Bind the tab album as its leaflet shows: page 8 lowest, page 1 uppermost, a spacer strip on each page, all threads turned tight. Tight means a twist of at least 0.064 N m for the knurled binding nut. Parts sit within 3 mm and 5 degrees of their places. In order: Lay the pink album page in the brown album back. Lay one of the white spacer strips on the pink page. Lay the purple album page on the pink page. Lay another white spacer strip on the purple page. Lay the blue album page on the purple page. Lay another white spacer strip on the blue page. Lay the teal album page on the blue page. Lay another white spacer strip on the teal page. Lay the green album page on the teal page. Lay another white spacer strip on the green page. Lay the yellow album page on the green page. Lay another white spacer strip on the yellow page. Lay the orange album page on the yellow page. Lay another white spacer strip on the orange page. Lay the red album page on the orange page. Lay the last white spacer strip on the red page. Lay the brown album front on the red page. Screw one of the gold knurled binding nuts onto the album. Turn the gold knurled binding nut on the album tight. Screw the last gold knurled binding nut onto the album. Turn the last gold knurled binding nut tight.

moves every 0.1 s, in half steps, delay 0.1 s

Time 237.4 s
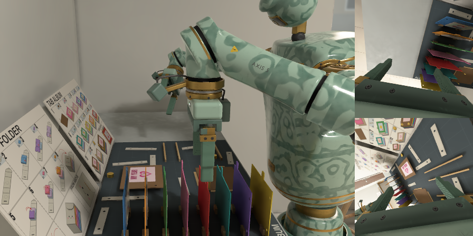C515 R489574564477570433517571568090e559545644 L511563403500600500494500600110e573533375

R512512409497468536460
R515512401497464540460
R515512399497464540487
R513512401495464540500
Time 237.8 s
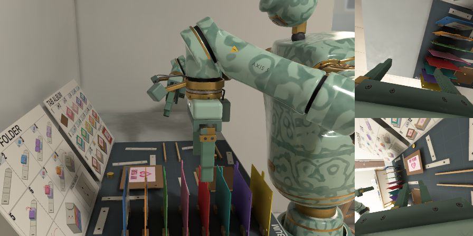C515 R491577545476563426482572567023e550554638 L511563403500600500494500600110e573533375

R515512403495464540500
R515512403497464540500
R515512401497464538500
R515514401497464538500
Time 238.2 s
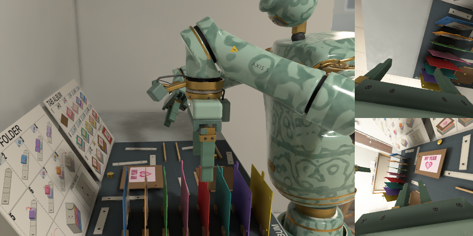C515 R494580524480555419445563556024e540565627 L511563403500600500494500600110e573533375

R517514403497464540500
R517514405495464540500
R515514405495464538500
R515516403497464538500
